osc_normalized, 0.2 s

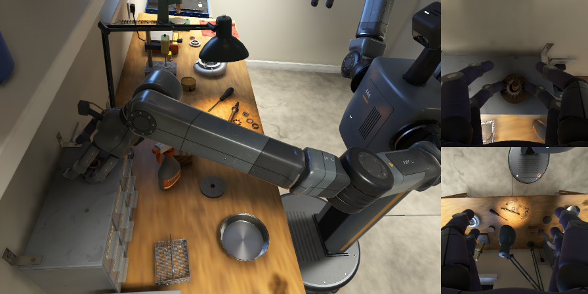R 356 -224 553, 1 1 -100, 0 100 1, 151, tips 22 -87 176, 22 87 176, -22 87 176, -22 -87 176. L 964 224 284, 68 -1 -73, -1 -100 0, 79, tips 22 49 176, 22 -49 176, -22 -30 172, -22 30 172. Camera 738 664 811, -14 -67 -73, -99 8 11

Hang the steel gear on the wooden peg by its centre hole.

[0.000, 0.000, 0.000, 0.000, 0.000, 0.000, -1.00, 0.000, 0.000, 0.000, 0.000, 0.000, 0.000, 0.000, 0.000, 0.000, 0.000, 0.000, 0.000, 0.000, 0.003, 0.002, 0.000, 0.000, 0.000, -0.06, 0.000, 0.000, 0.000, 0.000, 0.000, 0.000, 0.000, -0.054, 0.013, 0.000, 0.055, 0.013]
